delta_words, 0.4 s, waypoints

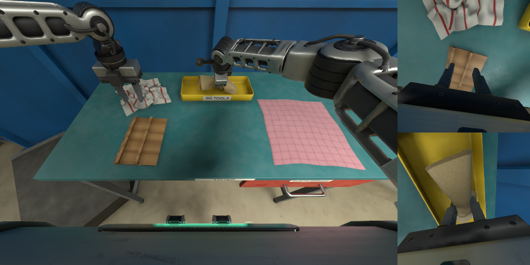R 91 377 556, 5 87 50, -3 -50 87, 30. L -228 308 363, 0 100 -1, 100 0 1, 43. Base. Head 0 55. Camera 1299, 0 82 57, 100 0 0

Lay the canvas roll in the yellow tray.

R left 1 down 24 away 21 tipleft 3 close 10 L right 0 B500500500
